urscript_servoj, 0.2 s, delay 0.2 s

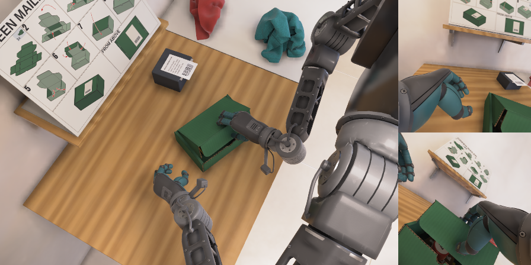R joints 26 11 -101 94 -45 -103 106, 344 38 139, 56 -11 -82, 80 -15 58, 45, tips 15 17 124, 24 78 126, 6 76 125, -10 41 66. L joints 8 73 -59 113 -24 -14 138, 410 241 161, 13 -66 -74, -98 -20 1, 28, tips 16 -26 124, 24 -69 125, 7 -69 125, -10 -40 66. Torso joints 554. Base. Camera 161 483 1138, 23 -36 -91, -88 -47 -4
servoj([0.4457, 0.1891, -1.7566, 1.6371, -0.7878, -1.7939, 1.8456]) # right
rq_move(135) # right
set_thumb([0.015, 0.017, 0.124]) # right
set_index([0.024, 0.078, 0.126]) # right
set_middle([0.006, 0.076, 0.125]) # right
set_ring([-0.010, 0.041, 0.066]) # right
servoj([0.1471, 1.2671, -1.0231, 1.9771, -0.4248, -0.2454, 2.4142]) # left
rq_move(181) # left
set_thumb([0.016, -0.026, 0.124]) # left
set_index([0.024, -0.069, 0.125]) # left
set_middle([0.007, -0.069, 0.125]) # left
set_ring([-0.010, -0.040, 0.066]) # left
set_torso([0.554])
set_base([0.000, 0.000, 0.0000])

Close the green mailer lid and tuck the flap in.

servoj([0.4219, 0.1854, -1.7634, 1.5977, -0.8469, -1.7697, 1.8519]) # right
rq_move(144) # right
set_thumb([0.015, 0.019, 0.124]) # right
set_index([0.023, 0.075, 0.126]) # right
set_ring([-0.010, 0.040, 0.065]) # right
servoj([0.1461, 1.2671, -1.0223, 1.9769, -0.4253, -0.2445, 2.4152]) # left
rq_move(182) # left
set_index([0.024, -0.068, 0.126]) # left
set_middle([0.006, -0.069, 0.125]) # left
set_ring([-0.010, -0.040, 0.065]) # left
